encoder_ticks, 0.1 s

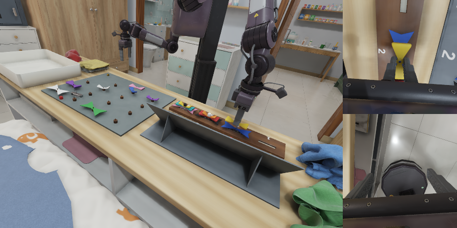R joints 5 0 -19 107 5 -112 29, 441 -110 836, 0 0 -100, -26 -96 0, 110. L joints 52 138 -127 92 -25 25 14, -115 641 844, 0 0 -100, 58 81 0, 14. Torso joints 728. Base. Camera 184 1130 1157, -9 -84 -53, -99 3 12
2107,2047,1836,3260,2101,779,2384,110,2643,3614,601,3093,1764,2333,2209,14,728,0,0,2048

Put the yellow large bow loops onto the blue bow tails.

2107,2047,1836,3260,2100,779,2384,110,2646,3612,591,3081,1768,2339,2204,8,728,0,0,2048
